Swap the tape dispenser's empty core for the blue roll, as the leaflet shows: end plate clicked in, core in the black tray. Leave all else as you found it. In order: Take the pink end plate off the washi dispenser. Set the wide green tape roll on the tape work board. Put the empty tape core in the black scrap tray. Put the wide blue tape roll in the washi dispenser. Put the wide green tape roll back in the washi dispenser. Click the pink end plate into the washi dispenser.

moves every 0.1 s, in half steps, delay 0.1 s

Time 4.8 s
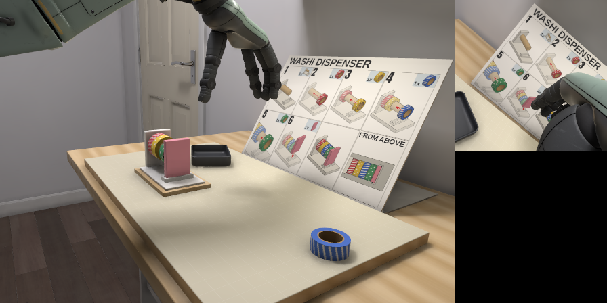C515 R504517423500600500579500561115t519487648i527625649m505626650r484626645e412495367

hold
Rm500498500
Ri497500500m500477498r500488501
Ri495500500m501448482r500451492
Ri494500499m502437455r502431465
Ri495500499m502456451r503443438
Rm502483467r504475447
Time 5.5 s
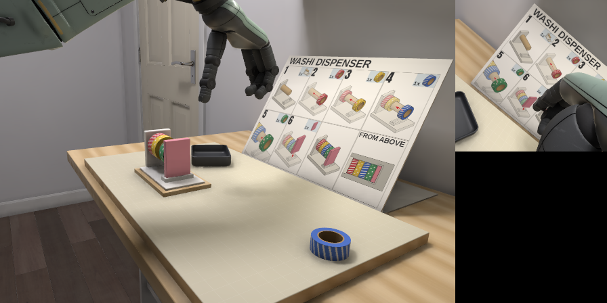C515 R504517423500600500579500561086t519487647i521622650m506561616r484561621e412495367

Rm501496487
Rm500499493r500500492
Ri500501500m500500494
R493506492503500503500t500503501i500498500m500500496
R485514477508502506500t500507501i500494500
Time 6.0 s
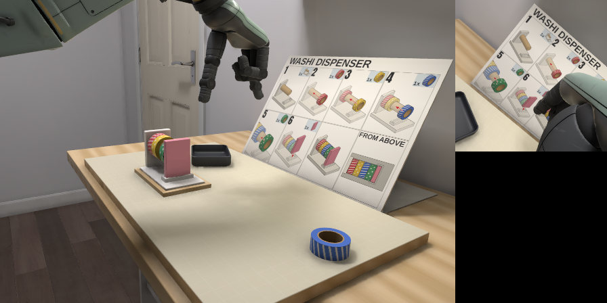C515 R504517423500600501579500561080t520487648i520620650m508553590r487548580e412496366

R475524457519504513500t500510501i500491500
R463536440532506522500t500510500i500491500
R458542431539508526500t500510500i500491500
R458544429540510528500t500510500i500490500
R463538440532508524500t500510500i500496500
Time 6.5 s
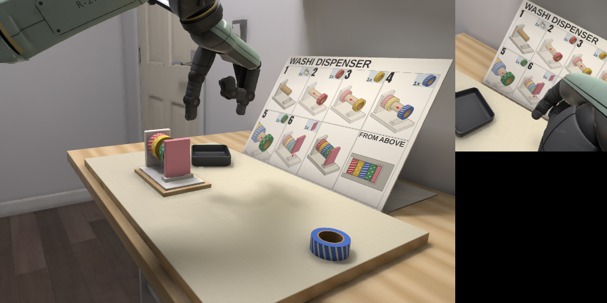C515 R495525412485596523582499557060t520501649i520607650m508553590r487548580e402497359

R470530457519504515500t500509500i500496500
R482518476509502508500t500504500i500497500
R493508492t500503500
Rt500510499i501490499m500500499r500501499
Rt500501500i500499500m500499500r500501500
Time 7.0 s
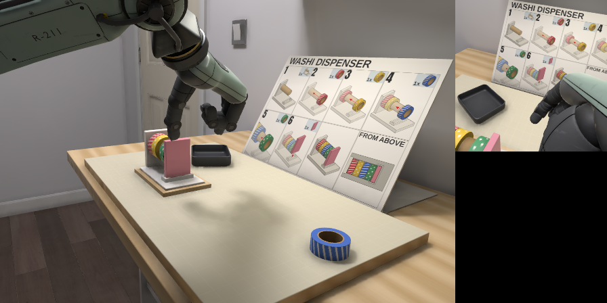C515 R488531402475588540584500554044t520513649i520599650m508553590r487548580e395498358

Rt500499500m500500501
R490506503m500500501r500500501
R477514507
R465524521
R457534538
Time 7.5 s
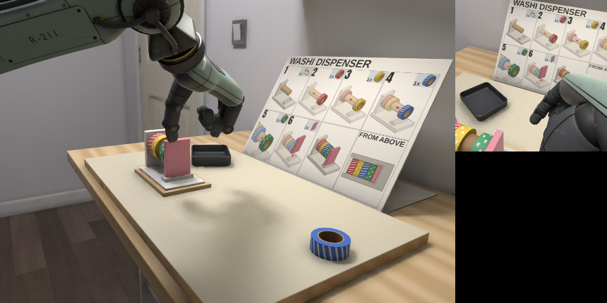C515 R485533403475588539584500554042t520514649i520598650m508552590r487549580e390498357

R464536540
R479532529t500501500
R491526517t500505500i500497500
R494518508t500506500i500495500
R497508503
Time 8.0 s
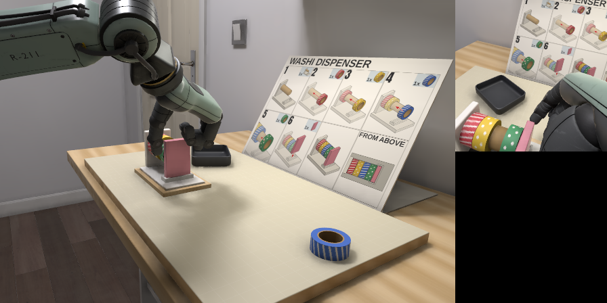C515 R478542411475588539584500554039t520517649i520596650m508552590r487549580e384497356

Rt500504500i500495500
Rt500504500i500495500
Ri500495500
Rt500499500i500494500
Ri500494500
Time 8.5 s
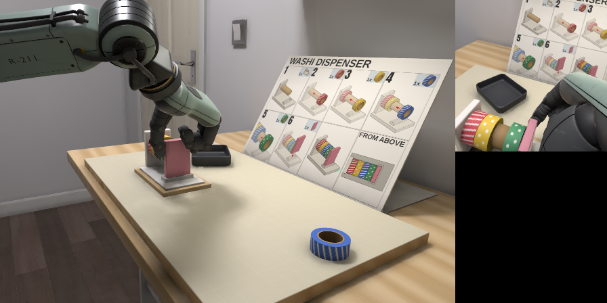C515 R478542412475588539584500554030t520521649i520589650m508552590r487549580e384497356

Rt500501500i500498500
Rt501510499i501491498m500500498r500500498
Rt501518497i502484496m500499496r500500496
R500496500t501521496i502480495
R500490500m500500496r500500496
R500486500t501521496i503479495m500500496r500500497
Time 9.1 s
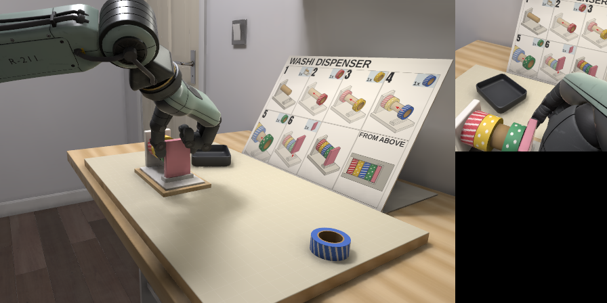C515 R478542412475588539584500554027t520523649i520586650m508552587r487549577e384497356

R500486500m500500496r500500497
R502486499m500500496r500500497
R503488497
R503492495m500500496r500501497
R503494495
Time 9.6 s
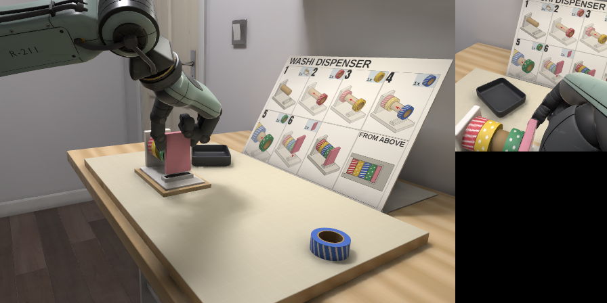C515 R478538411475588539584500554027t519523649i520586650m508552580r487549572e385497356

Rm500501497r500501497
hold
Rt502521496m500502499r499501498
hold
R508498498
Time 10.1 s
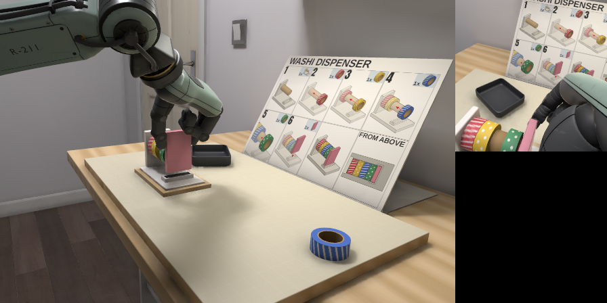C515 R479538411475588539584500554028t519523649i520586650m508554576r486551567e385497356

R523494493
R545494505
R569498527
R584504542
R585516541
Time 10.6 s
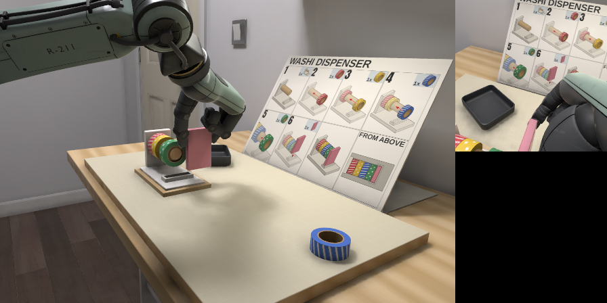C515 R493537415474588539584500554028t519523649i520586650m508554576r486551567e400497359

R570522531
R548522519
R528520510
R512520505
R502516501
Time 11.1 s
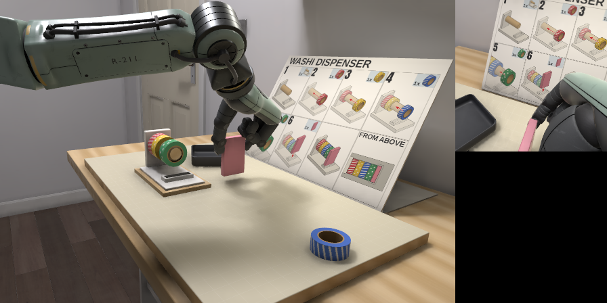C515 R505543421474588539584500554028t519523649i520586650m508554576r486551567e412496361

R500512500t502520496i503481495r500501500
R499508498t501510499i501491499
R499504498t500499500i499500500r500499500
Ri500501500r500499500
Rt500499500
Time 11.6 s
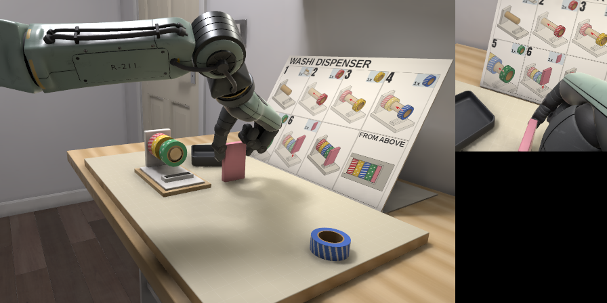C515 R505545420475588540584500554031t519521649i519588650m508554576r486551567e412496361

Ri501500500
Rt500499500i500501500
Rt500495500i500506500m500500501r500500501
Rt500491500i500511500m500499506r500499506
Rt500493500m500500507r501498509
Rt500497500i500504500m500500507r501498508
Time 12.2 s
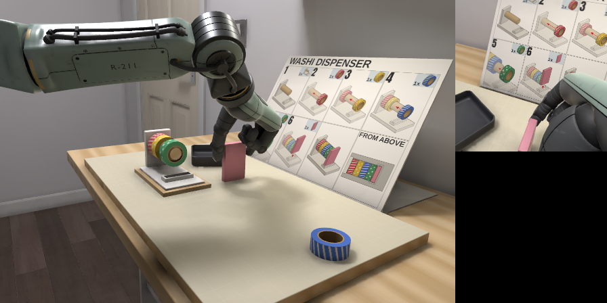C515 R505545420475588539584500554042t519514649i520597650m508553580r486550571e412496361

Rm500500506r500499506
R504500493m500499505
R512498478m500499504r500500502
R505496461
R484494446503500503500
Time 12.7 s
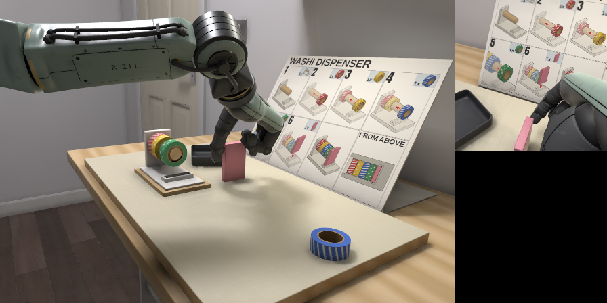C515 R507545417475588539584500554044t519513649i520599650m508552589r486548579e413496360

R455496440513500509500
R430500440525500515500
R417502460531500520500
R413504488532500522500
R424504517527498519500
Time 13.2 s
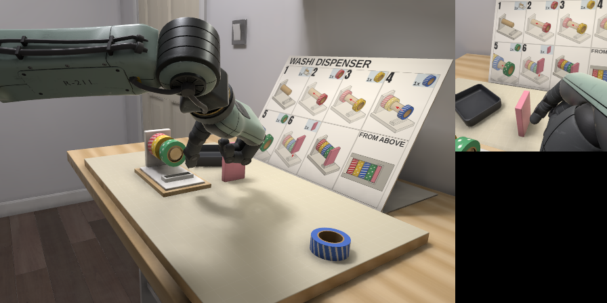C515 R490544404466576556585499553044t519513649i520599650m508552589r487548579e399497357

R441506534521498515500
R461506537513498509500
R474504531506500505500
R485502521t500504500i499497500
R491502513t500505500i499495500
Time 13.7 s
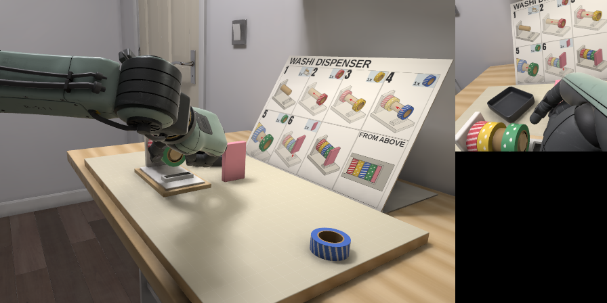C515 R478544412459565565584500554044t519513649i520599650m508552589r487548579e393498357

R496502507t500505500
R499500502t500504500i500495500
R500500500t500504500i500495500
Rt500504500i500494500
Rt500504500i500494500
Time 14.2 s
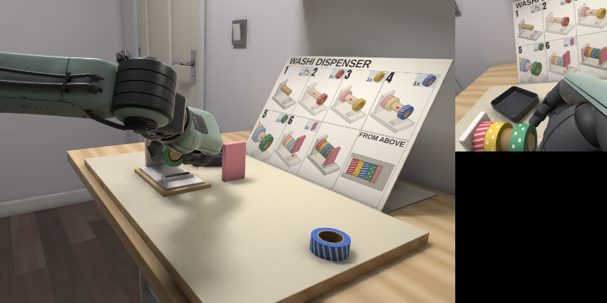C515 R477545414459564565584500554033t519520649i519592650m508552589r487548579e391498357

Rt500504500i500494500
Rt500501500i500497500
Rt501507499i501492499m500500498r500500498
Rt501513498i502486497m500500496r500500496
R504500493t501515497i502484496
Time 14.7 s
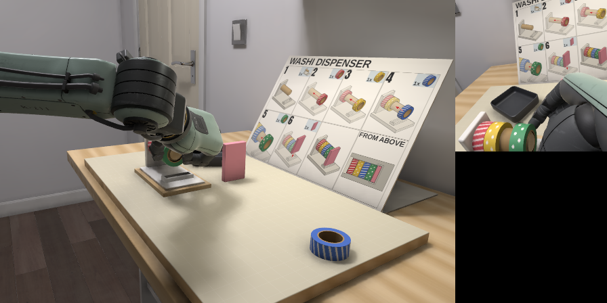C515 R477545414459564565585500553028t519522649i519586650m508552587r487548577e391498357

R511500482t501517497i502483496m500500496r500500496
R519498471496500499500t501518497i502484497m500500496r500500497
R523498464491500497500m500500496r500500497
R521498466478502488500m500500496r500501497
R517500474463502480500
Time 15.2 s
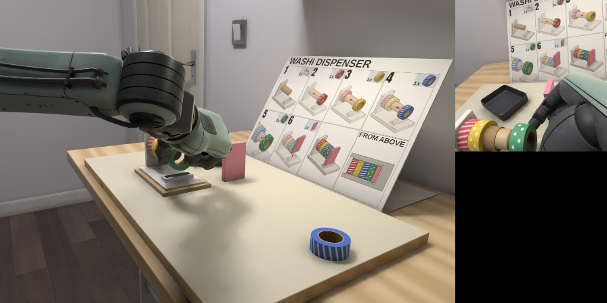C515 R482545406463571559585501553027t519523649i519586650m508552581r487549572e394498357

R515500479451504475500m500500496r500501497
R513500481446506472500
R512500484445506470500t502517497m500501497r500501498
R509500487448504472500
R509500489450504473500m500501499r500502499
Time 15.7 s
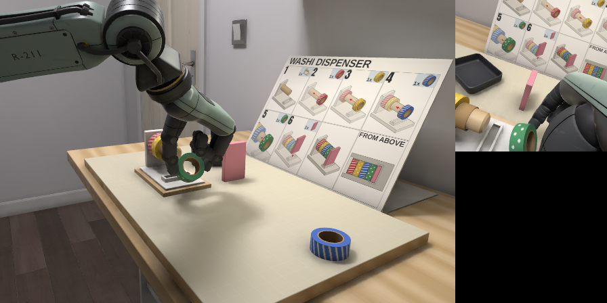C515 R486546400484596523588504548028t519523649i519586650m508553576r487550569e387497357

R509502489453504475500
R507504489455504476500
R507506489455504476500
R509508487453504476500
R509510487455504476500
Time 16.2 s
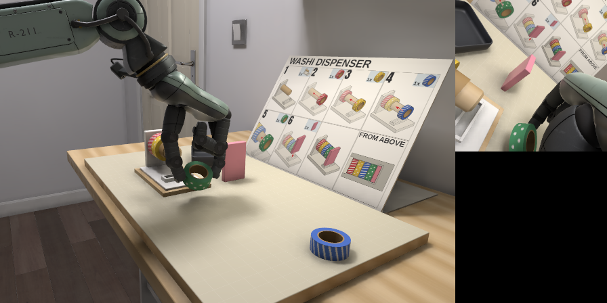C515 R490548394509596474591503542028t519523649i519586650m508554576r487552568e383497352

R509518489455504476500
R507522489458502477500
R505524494466502483500
R501524498476502488500
R500520500485502492500
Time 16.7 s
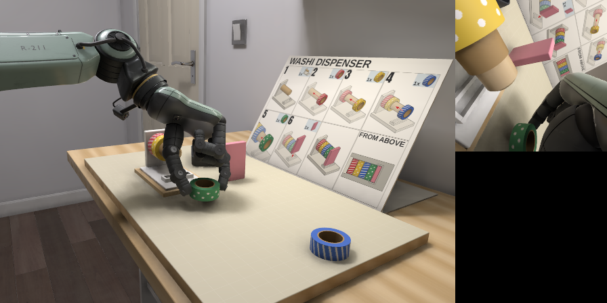C515 R492552391523580445592500539028t519523649i519586650m508554576r487552568e386497352

R500516500493500496500
R500512500
R500510500t501512498i502488498
R500506500500500500500t500503500i500497500
Rt500499500i500501500
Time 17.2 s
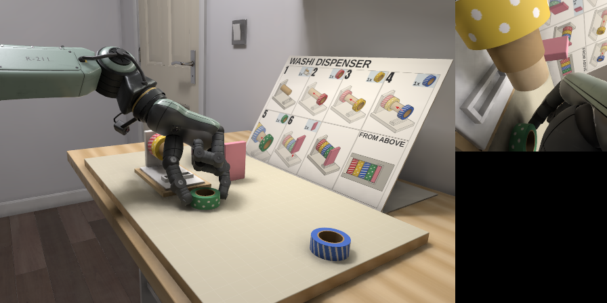C515 R492556390525577441592500538028t519523649i520586650m508554576r487552568e387497353

R500502500
Rt500499500
Ri500501500
Rt500497500i500503500
Rt500493500i500509500m500499505r500498504
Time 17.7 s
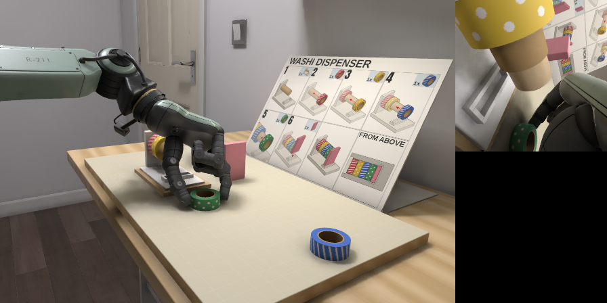C515 R492556390525577441592500539033t519520649i519589650m508554576r487552568e387497353

Rt500491500i500510500m500498508r500497507
Rt500495500m500498509r500497508
Rt500499500m500500507r500499507
R500496500m500501505
R500480500m500501503r500500503
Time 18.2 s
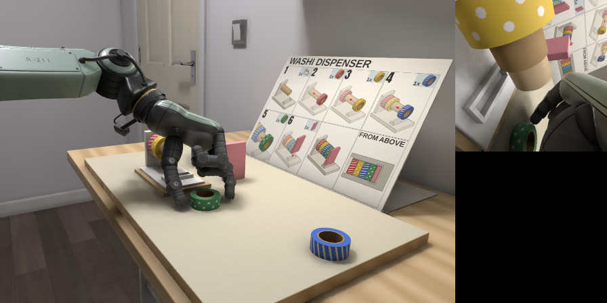C515 R492556390525577441592500539044t519513649i519599650m508552587r487548578e387497353

R497466503505500503500m500500502
R489456514520498511500
R480452525532494517500t500502500i500498500
R475460535542492521500t500505500i500495500
R472472540547492524500
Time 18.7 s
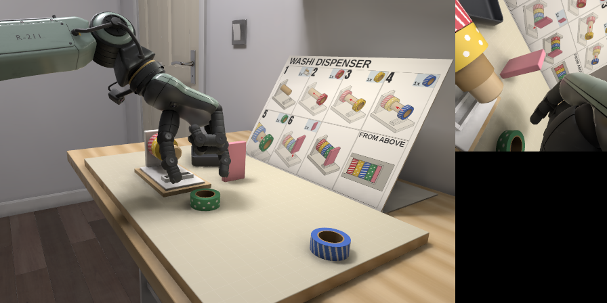C515 R488545396517590460591501542040t519515649i519597650m508552589r487548580e384497351

R472478540547492525500t500504500i500495500
R474482539548490527500t500504500i500495500
R473484542550490527500t500499500i500499500
R471484544550492527500t501504499i501495499r500500499
R471492544544492522500t500500499i500499500r500501500
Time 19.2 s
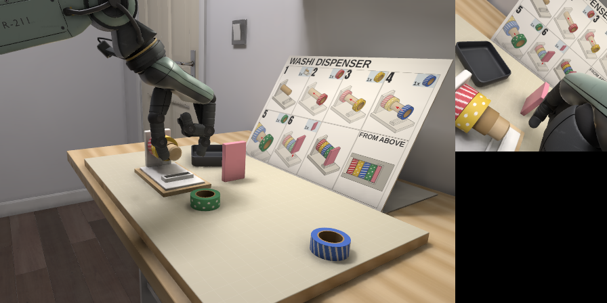C515 R480541408498600500586502550034t519519649i519592650m508552589r487548580e381497352

R473502543535494519500i500499500r500500501
R479514534520498513500t500501500i500501500r500500501
R488518522510500505500t500500501i500499500
R491518513t500504501i500495500
R493514506t500505500
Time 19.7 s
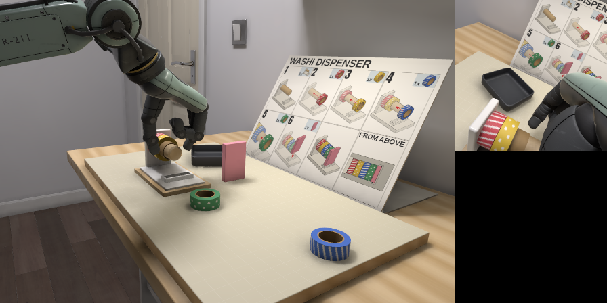C515 R474543419486597522584500554030t519521649i520588650m508552589r487548580e380497352

R497508503t500506500i500495500
Rt500505500i500495500
Rt500504500i500495500
Rt500504500i501495500
Rt500505500i501495500
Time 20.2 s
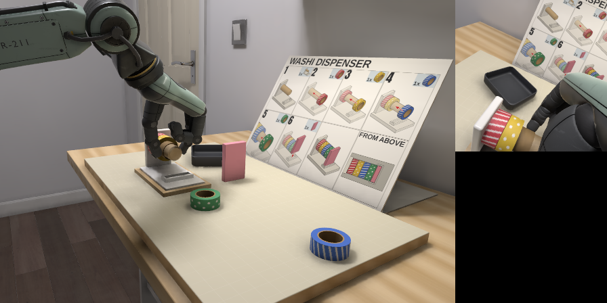C515 R473544419486597522584500554019t520529649i520581650m508552589r487548580e380497352

Rt500505500i501495500
Rt500504499i500496499r500500499
Rt501508498i501491498m500500497r500500497
R505500490t501512497i502487496m500500496r500500496
R514500477m500500496r500500496
R523500464t501514497i502487497m500500496r500500496
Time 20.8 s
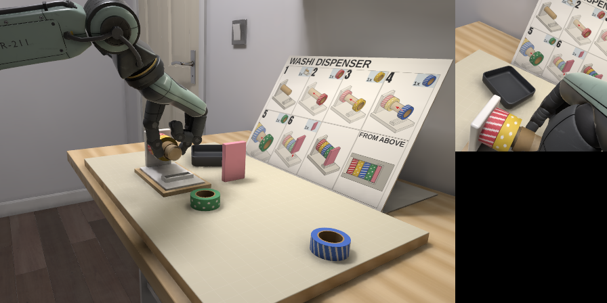C515 R474544417486597522584500554015t520531649i521578650m508552586r487548577e380497352

R529500456m500500496r500500497
R532494459500498500500m500500496r500500497
R535486471498496501500m500500496r500501497
R540468503498490501500
R543450537500482500500m500500497r500501497
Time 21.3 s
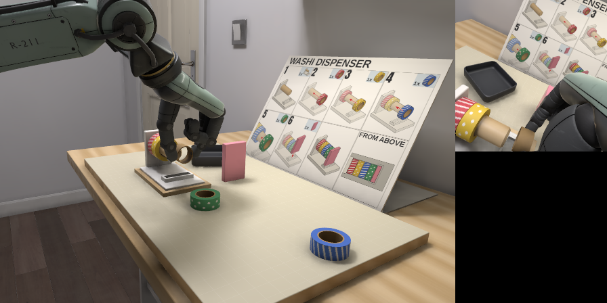C515 R483542408485597522583500556015t520531649i521578650m508552580r487549571e384497355

R540456571500472500500
R536478598498464501500m500501498r500501498
R526498613500458500500
R517512620502458499500t502514497m500501499r500502499
R510522616502464499500
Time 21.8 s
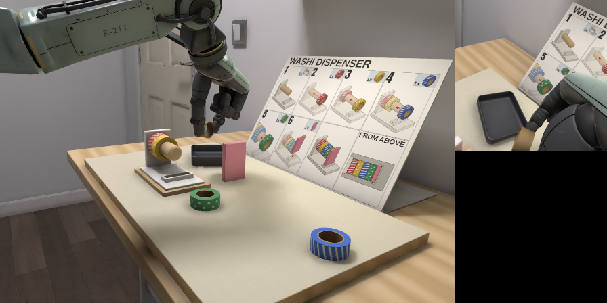C515 R492535432479597515561501579016t520531649i521578650m508553577r487551568e408496363

R503526608502470499500
R499528580502482499500
R498528549
R498520521
hold
